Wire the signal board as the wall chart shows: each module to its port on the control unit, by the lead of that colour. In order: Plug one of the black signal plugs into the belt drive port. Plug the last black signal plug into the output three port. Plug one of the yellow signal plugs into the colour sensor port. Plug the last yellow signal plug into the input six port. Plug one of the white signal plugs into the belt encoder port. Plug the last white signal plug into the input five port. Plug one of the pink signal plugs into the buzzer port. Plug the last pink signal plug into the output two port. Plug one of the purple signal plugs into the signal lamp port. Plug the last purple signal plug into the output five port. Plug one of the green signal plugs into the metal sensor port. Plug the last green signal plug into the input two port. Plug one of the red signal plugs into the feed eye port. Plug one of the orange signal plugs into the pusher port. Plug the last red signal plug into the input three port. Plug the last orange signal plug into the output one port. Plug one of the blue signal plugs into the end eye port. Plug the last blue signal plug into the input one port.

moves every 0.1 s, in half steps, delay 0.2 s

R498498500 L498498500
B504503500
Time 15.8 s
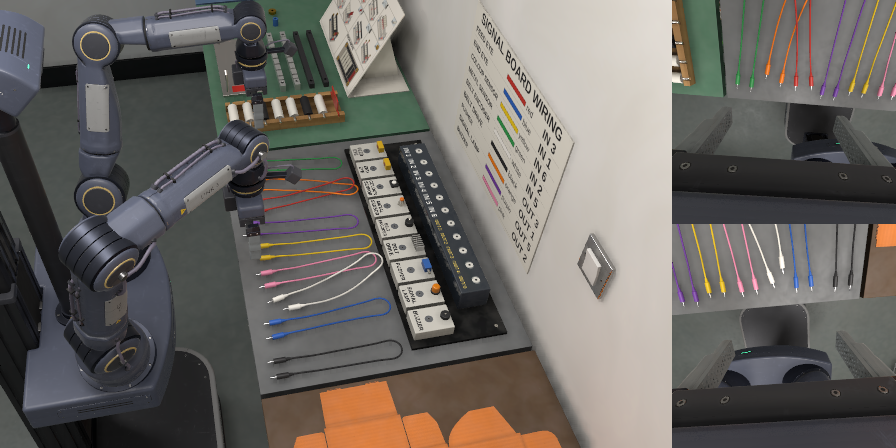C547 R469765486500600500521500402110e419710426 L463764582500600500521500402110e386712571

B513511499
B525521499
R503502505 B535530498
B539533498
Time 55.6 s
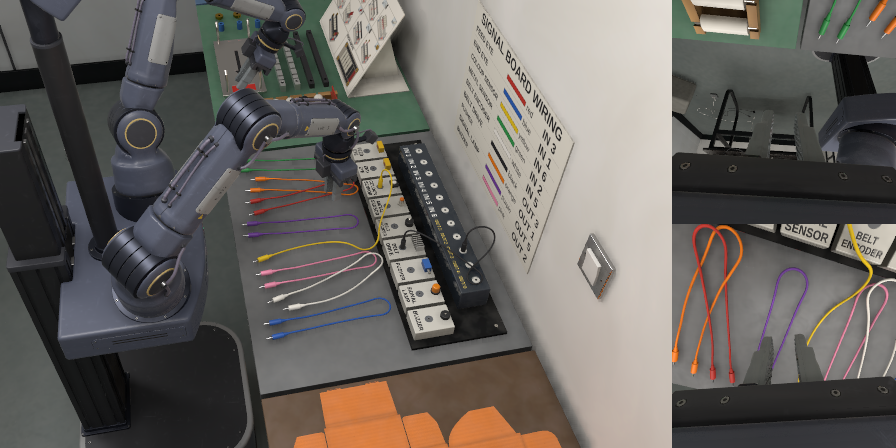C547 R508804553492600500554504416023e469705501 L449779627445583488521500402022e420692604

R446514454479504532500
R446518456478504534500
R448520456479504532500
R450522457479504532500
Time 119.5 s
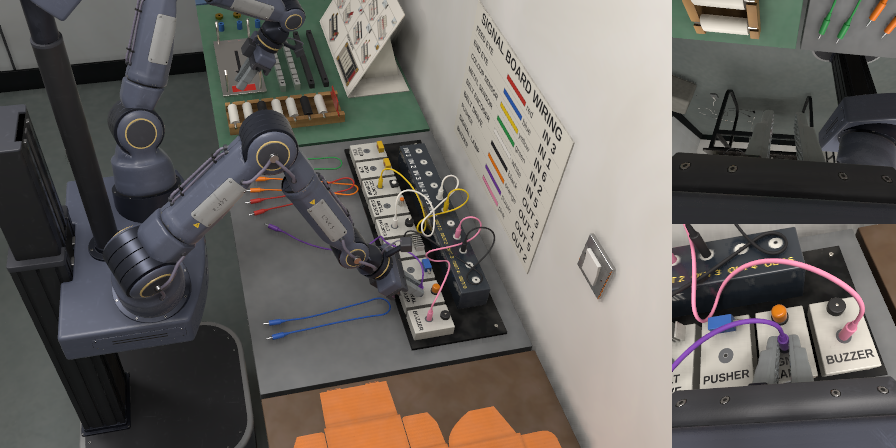C547 R559819495570571509512500401010e478709491 L449779627445583488521500402022e420691604

R498498498500500500512
hold
hold
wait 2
R498498500
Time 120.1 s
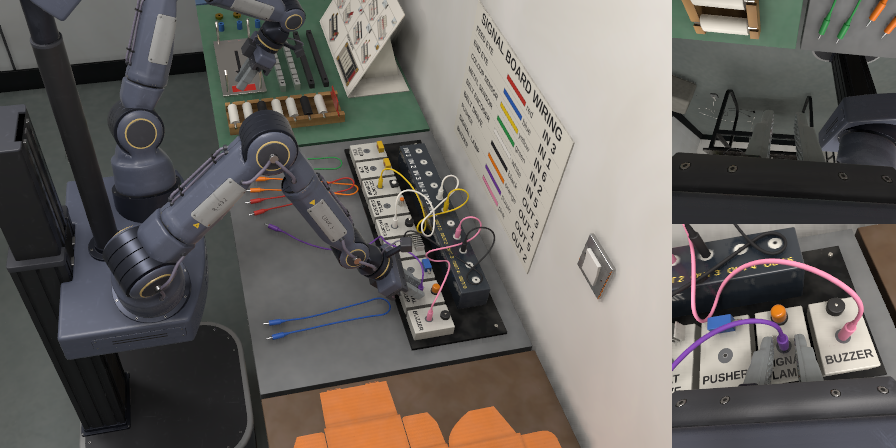C547 R559819495570571509512500401022e478709491 L449779627445583488521500402022e420691604

R488490499501502506500
R476478499503504513500
R458464503506506522500
R445460507506510530500
R438460511507512534500
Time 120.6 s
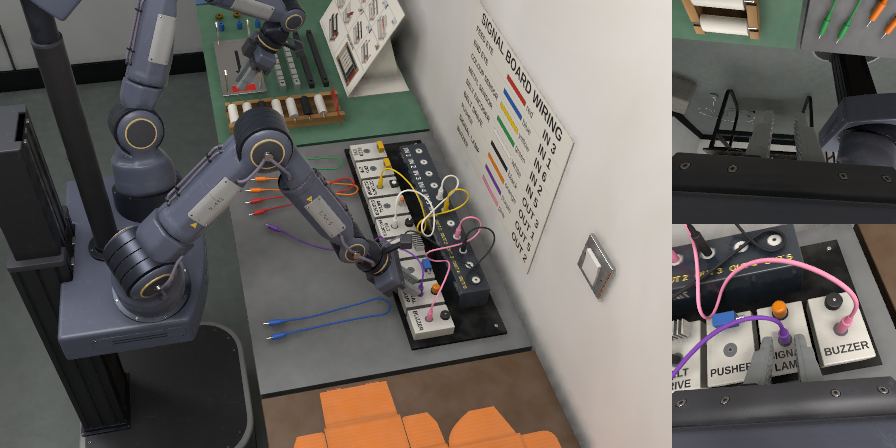C547 R555816495565575509510502401022e476706489 L449779627445583488521500402022e420691604

R435466519507512536500
R435472525507510536500
R438478530507510534500
R440482532507512534500
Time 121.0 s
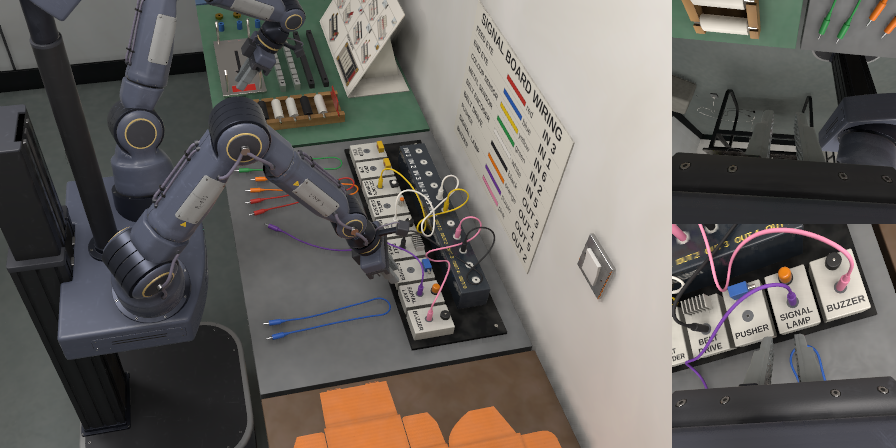C547 R542808498546589508501508400022e467696483 L449779627445583488521500402022e420691604

R437486538507512536500
R438490540507510536500
R440494540507510534500
R440498542507512536500
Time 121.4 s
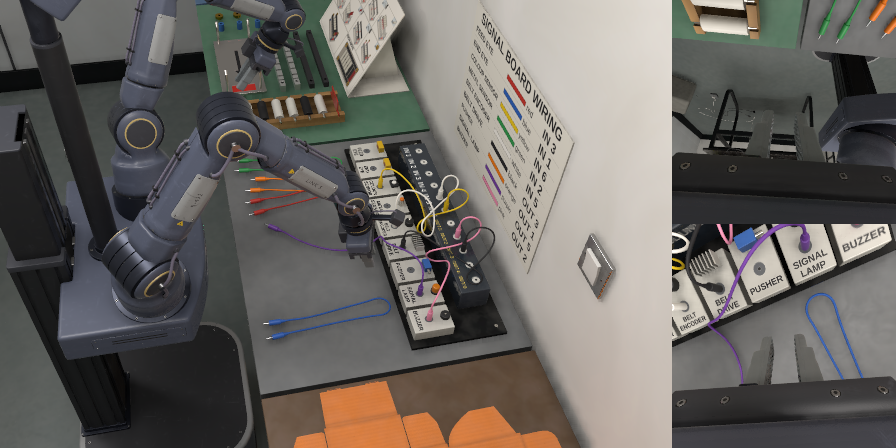C547 R529805506522597510490512401022e463693481 L449779627445583488521500402022e420691604

R439500546509512537500
R443504545509510535500
R445506546507510536500
R445508547507512536500
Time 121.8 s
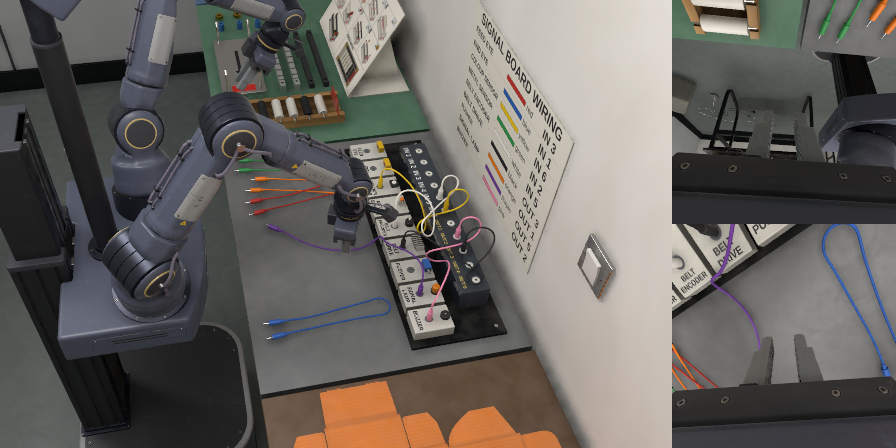C547 R516804516497599514478513403022e464694483 L449779627445583488521500402022e420691604

R444510549507512534500
R447512548509512535500
R447514546509510535500
R450516544507510534500
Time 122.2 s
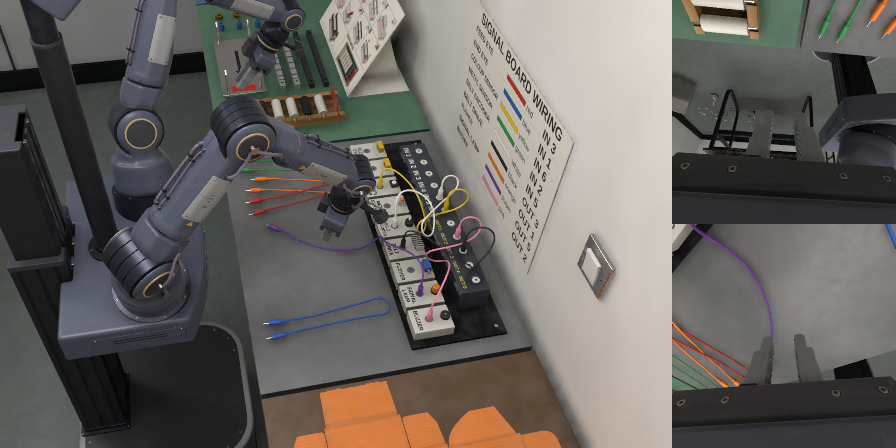C547 R505806526473594520467510406022e468698486 L449779627445583488521500402022e420691604

R449518546507512536500
R452522545509512537500
R450526542509512535500
R458524534506510528500
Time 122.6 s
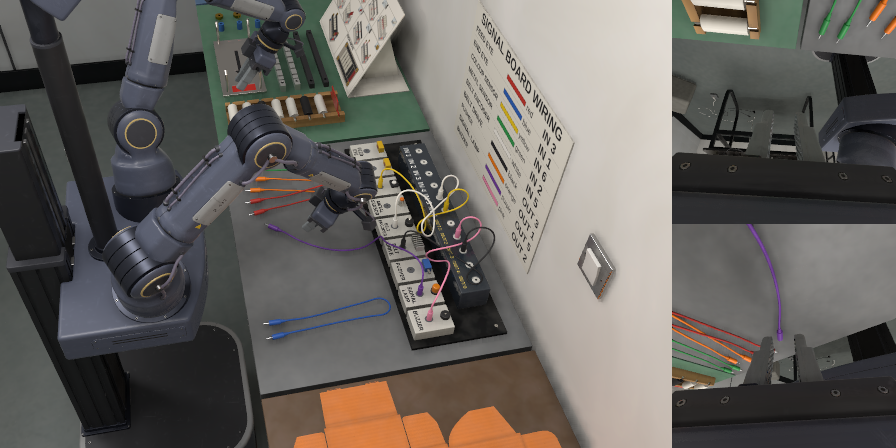C547 R494810537452583527457505410022e475705489 L449779627445583488521500402022e420691604

R471518522504506521500
R483512511503504513500
R493504503
hold
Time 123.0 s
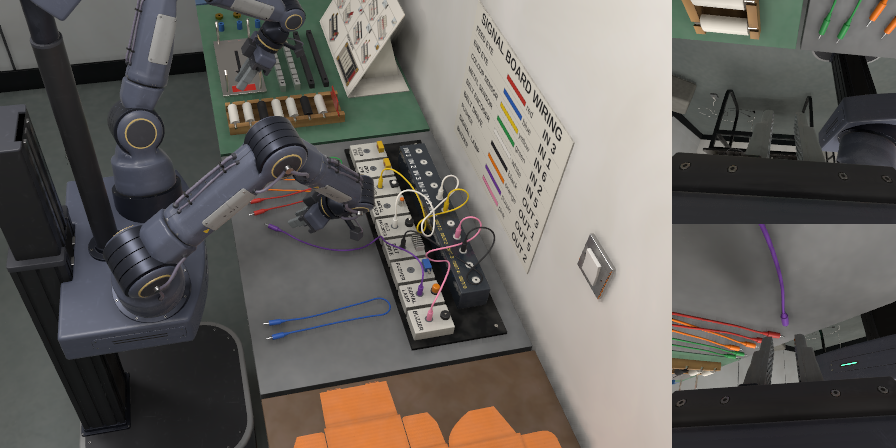C547 R487815543438571534451499413022e481713492 L449779627445583488521500402022e420691604

hold
R482506506500498500500
R464518515500496500500
R446534523502494498500
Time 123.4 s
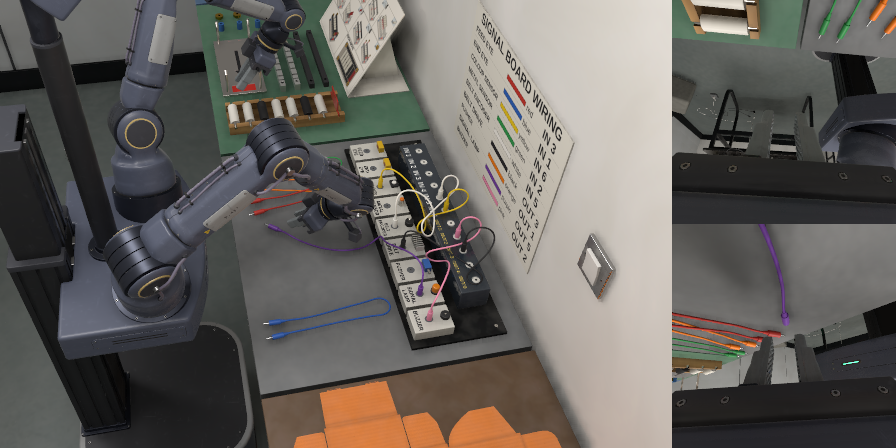C547 R485816544438571534451499413022e482714492 L449779627445583488521500402022e420691604

R441548526502494498500
R455550519
R478540509
R491526502
